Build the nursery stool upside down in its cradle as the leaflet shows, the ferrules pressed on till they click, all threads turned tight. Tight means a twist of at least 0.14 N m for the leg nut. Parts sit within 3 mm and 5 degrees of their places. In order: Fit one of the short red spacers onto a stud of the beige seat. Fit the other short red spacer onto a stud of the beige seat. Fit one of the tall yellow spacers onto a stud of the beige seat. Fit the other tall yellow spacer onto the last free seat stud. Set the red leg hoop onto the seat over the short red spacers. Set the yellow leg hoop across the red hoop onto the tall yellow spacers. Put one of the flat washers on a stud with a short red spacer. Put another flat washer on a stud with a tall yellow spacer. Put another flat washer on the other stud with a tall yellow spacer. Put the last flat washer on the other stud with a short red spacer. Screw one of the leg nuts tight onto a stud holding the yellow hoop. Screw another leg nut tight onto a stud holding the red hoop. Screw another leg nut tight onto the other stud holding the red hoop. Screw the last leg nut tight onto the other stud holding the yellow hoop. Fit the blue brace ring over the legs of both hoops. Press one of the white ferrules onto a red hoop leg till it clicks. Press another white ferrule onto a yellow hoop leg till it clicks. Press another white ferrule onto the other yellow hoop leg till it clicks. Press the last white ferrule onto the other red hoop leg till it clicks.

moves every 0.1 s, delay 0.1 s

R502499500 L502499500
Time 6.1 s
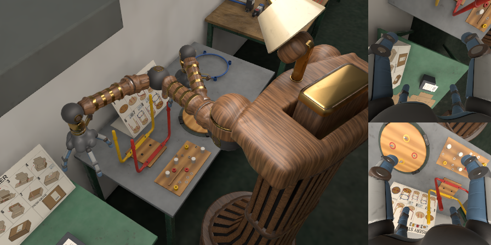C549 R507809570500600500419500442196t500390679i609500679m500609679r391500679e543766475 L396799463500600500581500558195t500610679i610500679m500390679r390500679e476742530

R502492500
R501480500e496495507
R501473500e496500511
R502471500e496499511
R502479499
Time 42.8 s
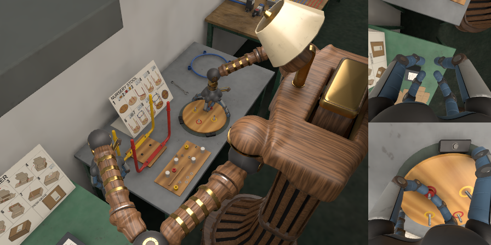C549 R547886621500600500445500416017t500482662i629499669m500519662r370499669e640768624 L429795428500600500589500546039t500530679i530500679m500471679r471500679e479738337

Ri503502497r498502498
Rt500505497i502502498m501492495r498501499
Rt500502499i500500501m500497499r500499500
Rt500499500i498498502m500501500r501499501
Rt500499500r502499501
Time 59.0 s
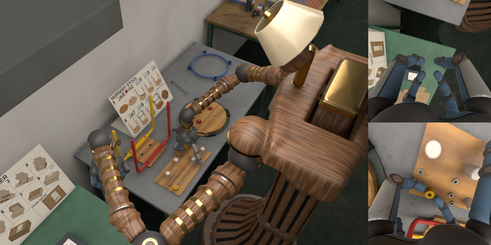C549 R507889543500600500416500446033t500473663i646500658m500526663r354500658e589797604 L429795427500600500589500546039t500530679i530500679m500471679r471500679e479738337

hold
Rt500505500m500495500
hold
Rt500505500m500495500
Rt500505500m500495500
Rt500505500m500495500
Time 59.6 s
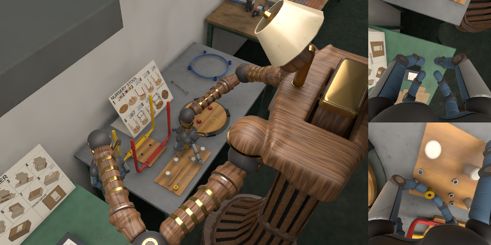C549 R507889543500600500416500446024t500478663i646500658m500522663r354500658e589798604 L429795427500600500589500546039t500530679i530500679m500471679r471500679e479738337

Rt500501499m500499499
Rt500503497i498500502m500495496r502500502
Rt500506495i493500506m500490493r507500506
Rt500508494i492500506m499487491r507500506
Ri492500506r508500506
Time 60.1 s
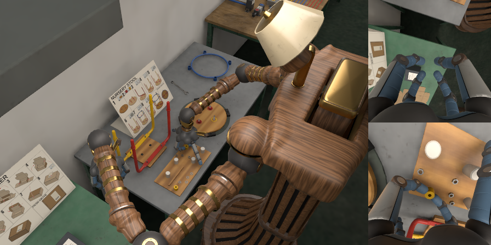C549 R507889543500600500416500446018t500481662i644500660m501519662r356500660e589798604 L429795427500600500589500546039t500530679i530500679m500471679r471500679e479738337

R501497501t500508495i492500506r508500506
R501492501i492500505r508500506
R503486506i492500505r508500505
R504483515i492500505r508500505
R506483527i492500505r508500505e512484515
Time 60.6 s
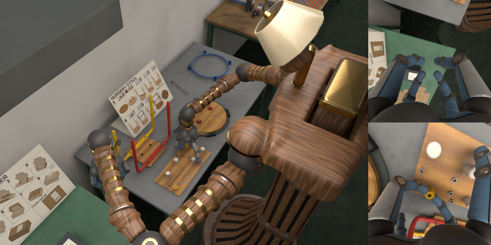C549 R508886544500600500416500446017t500482662i630500669m500518662r369500669e590796605 L428796427500600500589500546039t500530679i530500679m500471679r471500679e479738337

R508484540i491500505r508500505
R510486546i491500504
R511488547
R512490548i496500502r501500500
R513491547e524483513
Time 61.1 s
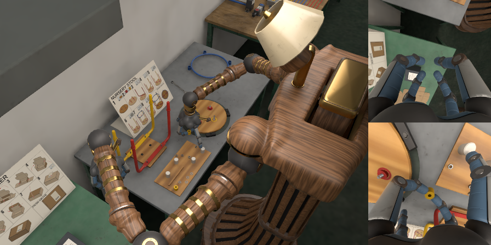C549 R512878565500600500416500446017t500482662i618500676m500518662r379500675e602787614 L429795428500600500589500546039t500530679i530500679m500471679r471500679e479738337

R513491548r501500500e523483512
R513491548r503500501e522483511
R512490548
R510489548r503500501
R508490547
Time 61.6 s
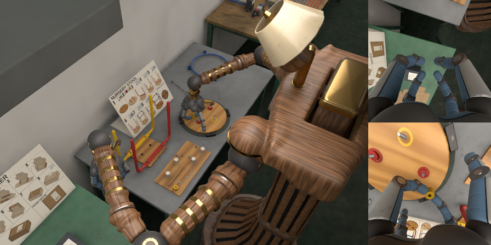C549 R518873591500600500416500446017t500482662i616500677m500518662r382500676e616778621 L429795427500600500589500546039t500530679i530500679m500471679r471500679e479738337

R508490546
R508494540e508488505
R506500530
R503502518
R502501506
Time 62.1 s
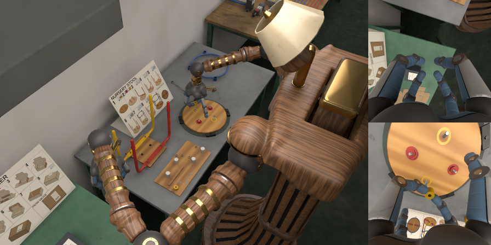C549 R522869614500600500416500446017t500482662i616500677m500518662r384500677e622772624 L429795428500600500589500546039t500530679i530500679m500471679r471500679e479738337

hold
hold
R501499500
Ri503500498r497500498
Ri504500498r496500497
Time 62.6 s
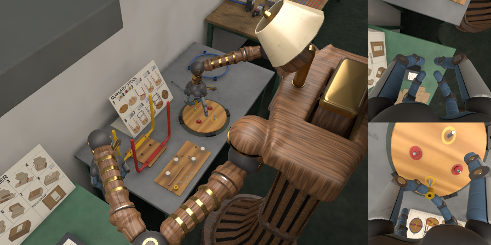C549 R522870616500600500416500446017t500482662i616500677m500518662r384500677e623772623 L429795428500600500589500546039t500530679i530500679m500471679r471500679e479738337

Ri504500497r495500497
Ri504500497r494500497
Ri505500497r493500496
Ri507500496
Ri507500496r495500497
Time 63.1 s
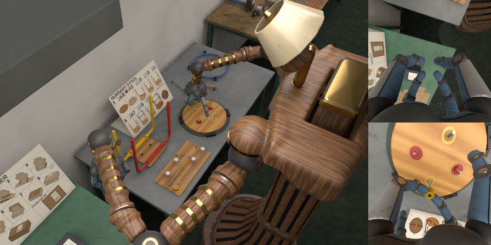C549 R522870616500600500416500446017t500482662i623500673m500518662r376500672e623772623 L429795428500600500589500546039t500530679i530500679m500471679r471500679e479738337

hold
hold
hold
R501509499
R501517499
R501517499
